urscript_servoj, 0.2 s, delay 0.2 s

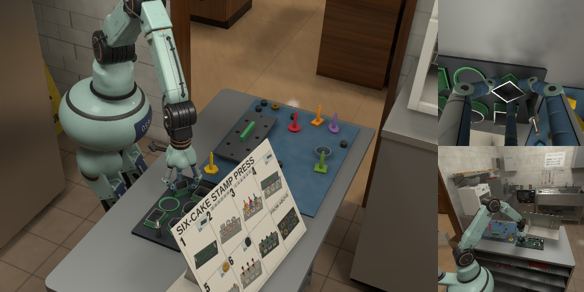R joints 44 34 100 5 41 -106, 362 -362 35, 0 -2 -100, 52 85 -2, 37, tips 0 -28 146, 19 11 144, -25 14 146. Torso joints 303. Base. Camera 859 -1611 1211, -23 76 -61, 95 30 2
servoj([0.7643, 0.5992, 1.7436, 0.0819, 0.7168, -1.8440])
rq_move(189)
set_thumb([0.000, -0.028, 0.146])
set_index([0.019, 0.011, 0.144])
set_middle([-0.025, 0.014, 0.146])
set_torso([0.303])
set_base([0.000, 0.000, 0.0000])

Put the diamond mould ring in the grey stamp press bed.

servoj([0.7663, 0.5683, 1.7386, 0.0781, 0.7534, -1.8414])
rq_move(148)
set_thumb([0.000, -0.039, 0.146])
set_index([0.032, 0.018, 0.146])
set_middle([-0.034, 0.019, 0.146])
